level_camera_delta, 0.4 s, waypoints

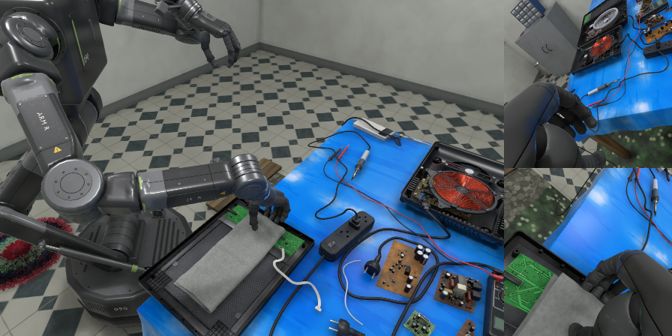R 24 631 563, -8 99 -11, 63 14 77, 38, tips 15 20 124, 21 73 126, 4 73 125, -12 74 122, -28 76 109. L -84 342 888, 17 98 -5, -96 17 24, 28, tips 15 -25 124, 21 -68 125, 4 -68 125, -12 -69 122, -28 -71 109. Camera 667, 0 63 78, 100 0 0

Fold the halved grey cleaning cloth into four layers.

R500505500500500500501t500500500i500500500m500500500r500500499l500500500 L500500500t500500500m500499500r500500500l500500501
